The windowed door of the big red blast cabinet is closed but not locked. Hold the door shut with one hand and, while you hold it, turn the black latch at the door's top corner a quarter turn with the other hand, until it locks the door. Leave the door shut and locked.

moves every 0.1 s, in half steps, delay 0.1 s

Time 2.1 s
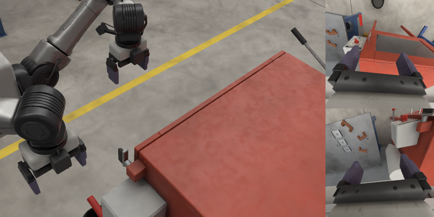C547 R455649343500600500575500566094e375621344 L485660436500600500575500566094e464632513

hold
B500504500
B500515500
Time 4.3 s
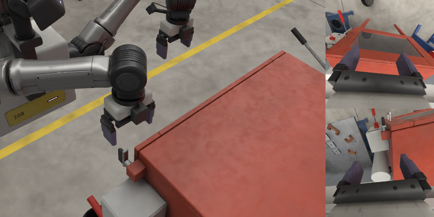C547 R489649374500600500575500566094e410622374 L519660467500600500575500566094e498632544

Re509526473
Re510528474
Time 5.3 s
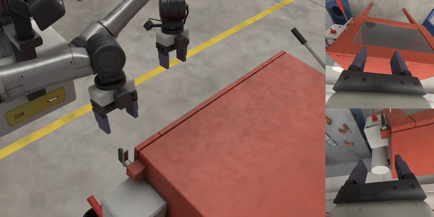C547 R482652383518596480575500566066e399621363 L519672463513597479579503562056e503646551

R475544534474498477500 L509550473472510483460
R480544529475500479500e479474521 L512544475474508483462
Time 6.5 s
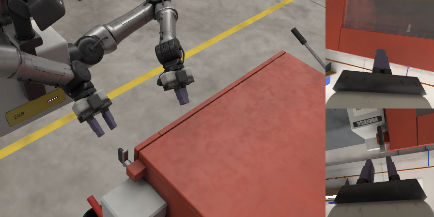C547 R473685399559548435574500567032e402611385 L532697441534555424590503543000e508673558

R505562506472500474500e592564521 L502522461479506487500
R510556501472500474500e591578506 L504516468486504491500
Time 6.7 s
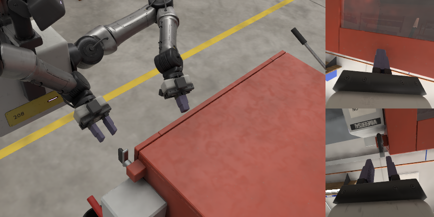C547 R473692400563535431574500567032e410615391 L532700436535544417592501539000e510677556

R511546497472500474500e580582500 L503510476
R513534494474500477500e563574495 L504506482
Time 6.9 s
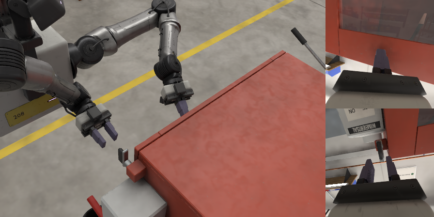C547 R474698400566521428574500567032e420623392 L532702432535538414593500538000e513680554

R512522489480500483500e543560489 L503506484
R510512488487500488500e525540487 L503506484500500500500
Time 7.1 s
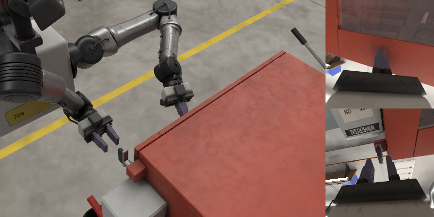C547 R476702400567508427574500568032e427631391 L533702432535537414592500538000e514682553

R505504491e511520493 L505506485
R499500496498500499500
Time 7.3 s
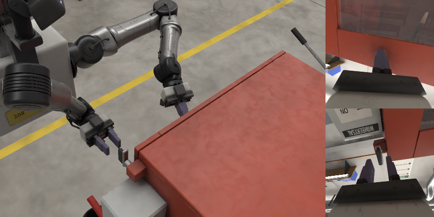C547 R477704399568501426574500568032e430636390 L533702432536537414592500539000e514682553

R499498496
hold
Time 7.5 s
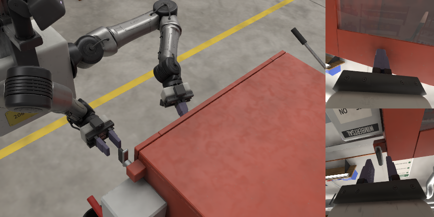C547 R477704399568500426574500568032e431637389 L533702432536537414592500539000e514682552

hold
L504506482
R501498492
R501498490
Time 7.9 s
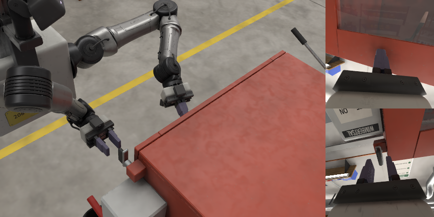C547 R477704399568500426574500568032e431636389 L533702432536537414592500539000e514682552

R501498492
hold
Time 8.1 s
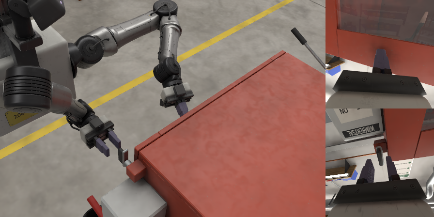C547 R477704398567500426574500567032e430636389 L533702432536537414592500539000e514682552

hold
R514498483500500500496
R527496469
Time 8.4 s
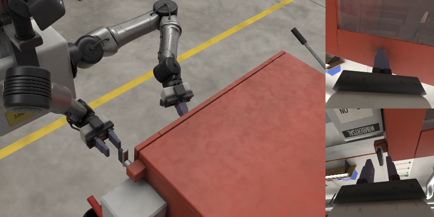C547 R477704398567500426574500567032e430636389 L533702432536537414592500539000e514682552

R533496462
R530498465
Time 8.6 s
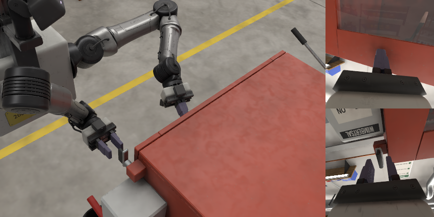C547 R480704396567500426574500567030e430636388 L533702432536537414592500539000e514682552

R524498472
R517498478
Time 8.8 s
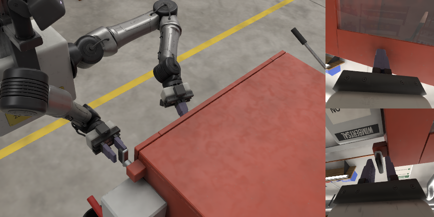C547 R483704392567500426574500567028e429636386 L533702432536537414592500539000e514682552

R509498486
R502498492
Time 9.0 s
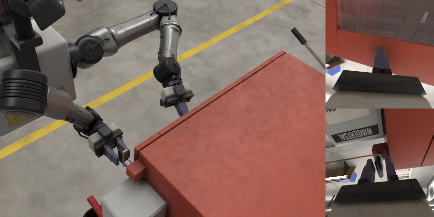C547 R485704390567500426574500567028e429636385 L533702432537537414592500539000e514682552

hold
R501498496498500499472
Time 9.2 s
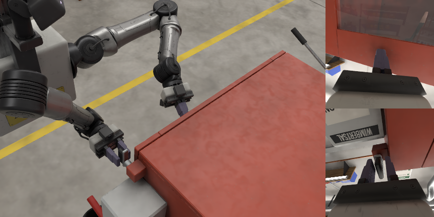C547 R485704390567500426574500567028e429636385 L533702432536537414592500539000e514682552

hold
hold
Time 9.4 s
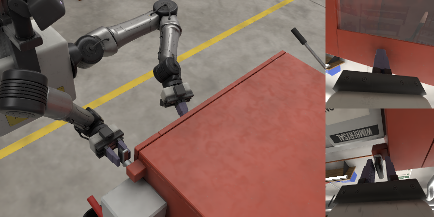C547 R485704390567500426574500567028e429636385 L533702432536537414592500539000e514682552

hold
hold
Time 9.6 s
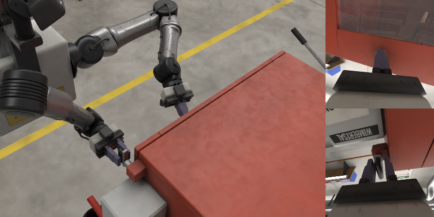C547 R485704390567500426574500567020e429636385 L533702432536537414592500539000e514682552

hold
L504506482
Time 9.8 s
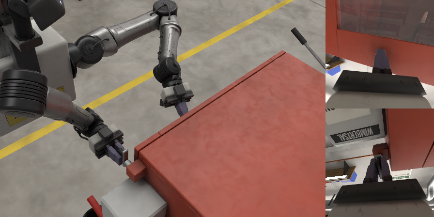C547 R485704389567500426574500567012e429636385 L533702432537537414592500539000e514682552

hold
R503500499499500504500
R503500499487500515500
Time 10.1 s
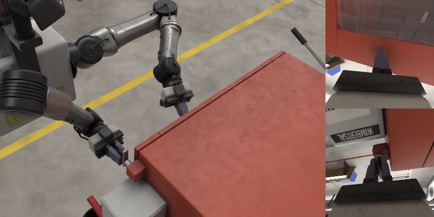C547 R485704389567500426574500567012e429636385 L533702432537537414592500539000e514682552

R503500499473500531500e501496509
R503500499455500549500e501500503
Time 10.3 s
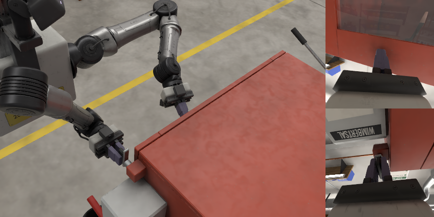C547 R485704389567500426574510567012e429635386 L533702432537537414592500539000e514682552

R503500499445500562500e501500503
R503500499438500568500e501498504
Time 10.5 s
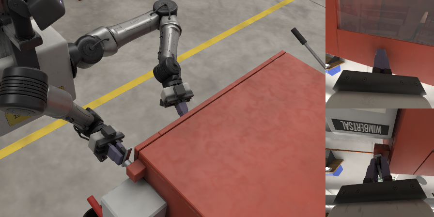C547 R485704389567500426569536563012e429635386 L533702432537537414592500539000e514682552

R503500499436500570500e501500504
R503500499436500570500e499500502
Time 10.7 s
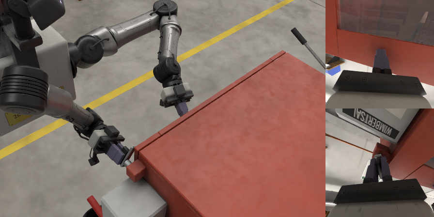C547 R485704389567500426556565551012e429635387 L533702432537537414592500539000e514682552

R503500499438500568500e500500500
R503500499445500562500e502500501
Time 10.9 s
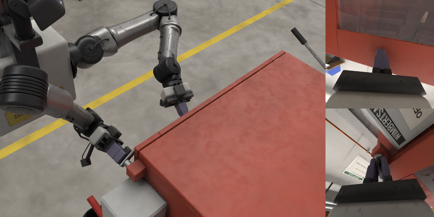C547 R485704389567500426537587533012e429635387 L533702432537537414592500539000e514682552

R503500499454500551500e502504494
R503498499464500539500e500502500
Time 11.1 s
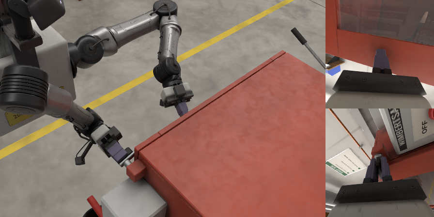C547 R485704389567500426517597515012e429635387 L533702432537537414592500539000e514682552

R503498497474500528500
R503498499487500515500
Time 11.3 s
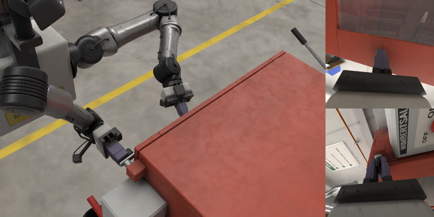C547 R485704389567500426504600504012e429635387 L533702432537537414592500539000e514682552

hold
hold
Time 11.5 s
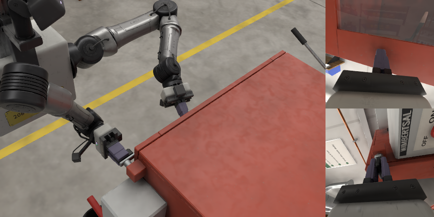C547 R485704389567500426501600501012e429634388 L533702432537537414592500539000e514682552

R503498497499500502516
hold
hold
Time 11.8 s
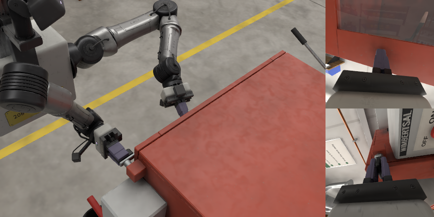C547 R485704389567500426500600500012e429634388 L533702432537537414592500539000e514682552

hold
hold
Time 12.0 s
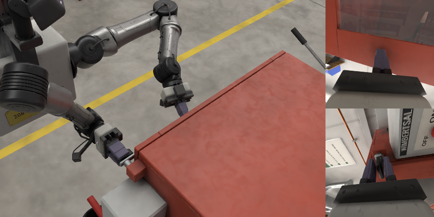C547 R485704390567500426500600500027e429634388 L533702432536537414592500539000e514682552

hold
R499500497500500500540 L502504486
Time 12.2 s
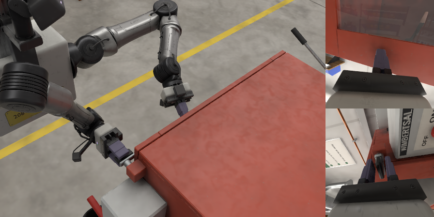C547 R485704390567500426500600500028e429634388 L533702432536537414592500539000e514682552

R489498507498500499540 L498500499
R477498520500500500533 L492492518501502503540
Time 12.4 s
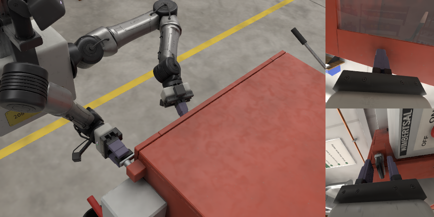C547 R485704390567500426500600500041e429634388 L533702432536537414592500539000e514682552

R461498536503500503500 L486482550502502501540
R451496549506500506500 L483474579502500501540
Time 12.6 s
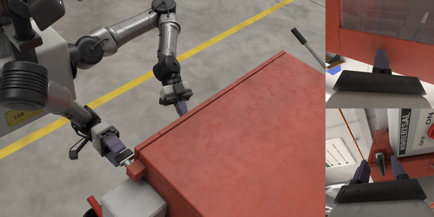C547 R482703392567501426500600501059e429634389 L531701434535537414592500538000e512680554

R446492550510500509500 L485474588500500500540
R446490544515500513500e487486489 L490476585500502500540
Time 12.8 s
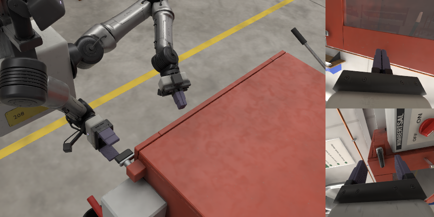C547 R476703398568505426497600503070e428632391 L530698443536537414592500538005e504670561

R451490537516502516500e484486478 L493480573500502500540
R459490529516502516500 L495482561500500500540
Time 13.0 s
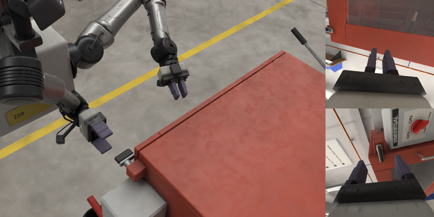C547 R470702403567513427491599509070e427631390 L529696452535537414593500538023e492660567

R469490519513500511500 L494488544500500500533
R477492514508500507500 L495492530
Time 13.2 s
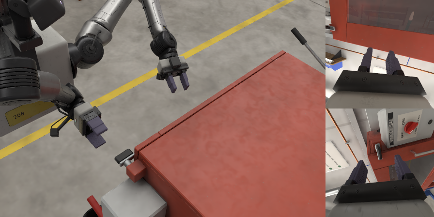C547 R466701406566521428486598515070e425629388 L528694459535537414592500538041e482653569

L497496516
R497500503501500503500 L500498506
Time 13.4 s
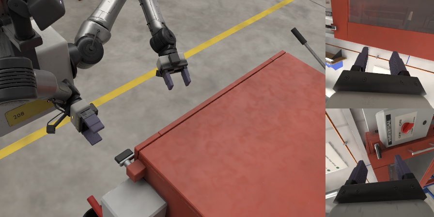C547 R464700407565524428484597517070e423628387 L528693461535537414593500538059e478649570

R500500500
hold
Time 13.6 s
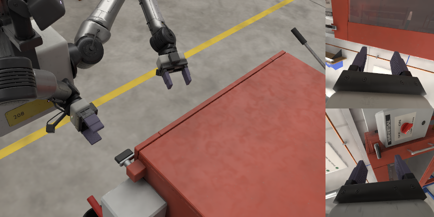C547 R464700407565524428483597518070e423628387 L528693462535537414593500538060e476648570

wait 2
R501500503
R501502504
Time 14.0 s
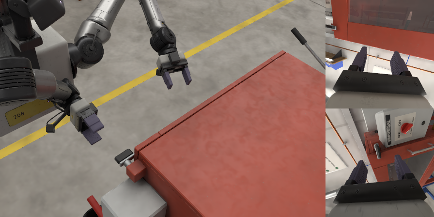C547 R464700407565524428483597518070e423628386 L528693462535537414593500538060e476648570

hold
hold
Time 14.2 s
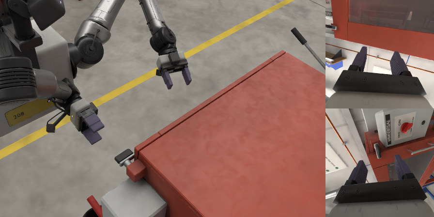C547 R464700407565524428483597518070e423628387 L528693462535537414593500538060e476648570

hold
hold
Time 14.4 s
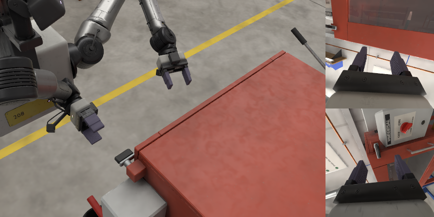C547 R464700408565524428483597518070e423628387 L528693462535537414593500538060e476648570

hold
hold
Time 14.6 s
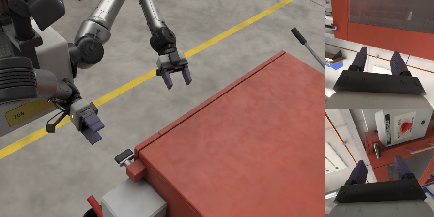C547 R464700408565524428483597518070e423628387 L528693462535537414593500538060e476648570

hold
hold
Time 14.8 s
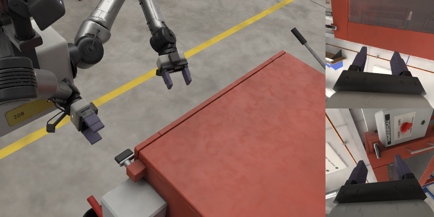C547 R464700408565524428483597518070e423628387 L528693462535537414593500538060e476648570

hold
hold
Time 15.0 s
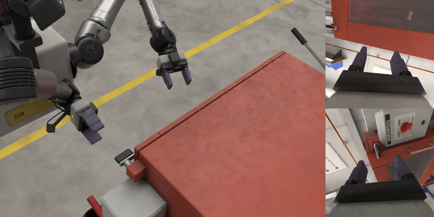C547 R464700408565524428483597518070e423628387 L528693462535537414593500538060e476648570

done
